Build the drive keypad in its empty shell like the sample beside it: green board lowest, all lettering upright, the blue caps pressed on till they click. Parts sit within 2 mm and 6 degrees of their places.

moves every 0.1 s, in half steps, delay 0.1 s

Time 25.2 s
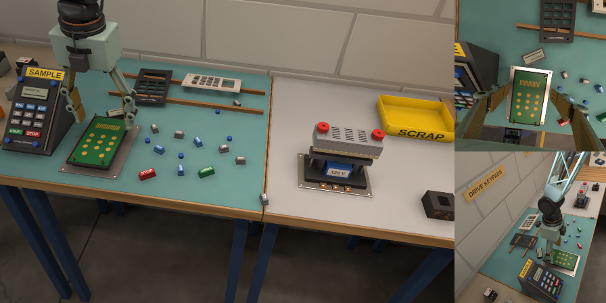C544 R435648429500600500599500483115e418462372

R577486577500544500500
R584500583500552500500
R584500581502556500500
R586502585502560498500
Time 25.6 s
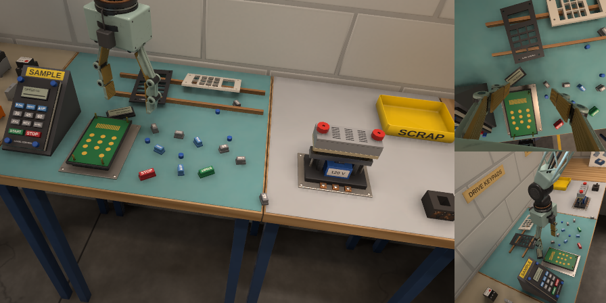C544 R451643444499600499589500454115e426466376

R586504583502564496500
R586502583502566496500
R584502583504564498500
R586504585504564498500
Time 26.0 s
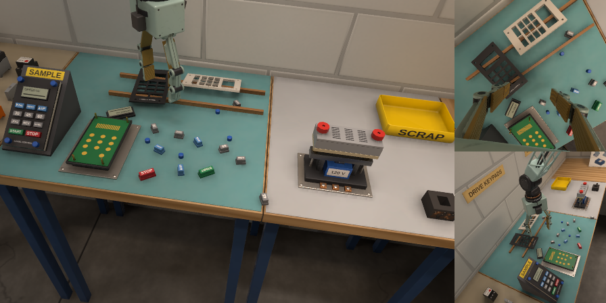C544 R466643459499600498563499423115e436477385

R586504583504560496500
R584504583504556496500
R584506581504552496500
R579518577504544496500
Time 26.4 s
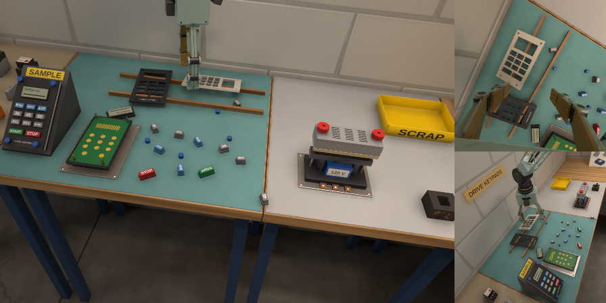C544 R487643479499600498517498401115e446490394

R568530568504536496500
R546536546506524495500
R524536524506512497500
R507522507
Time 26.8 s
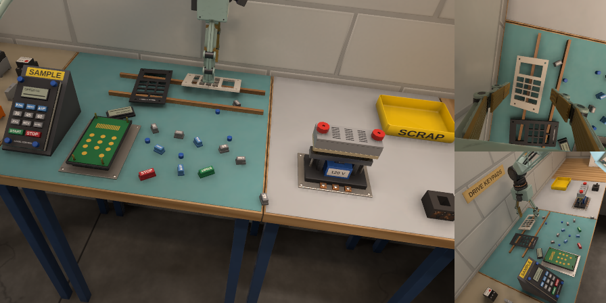C544 R500647492499600497491497400115e454506402

R502510502504502498500
hold
R500498500502500498500
R500504502
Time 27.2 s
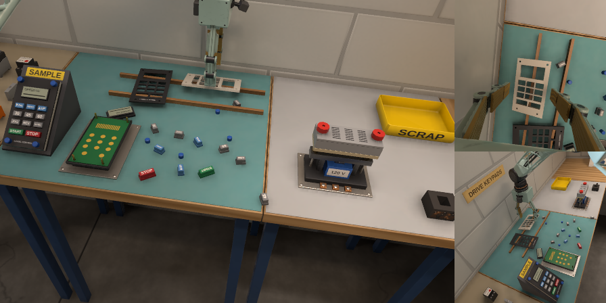C544 R502651493499600500487499401115e455507403

R500516500
R500532498
R498540498
R498538498
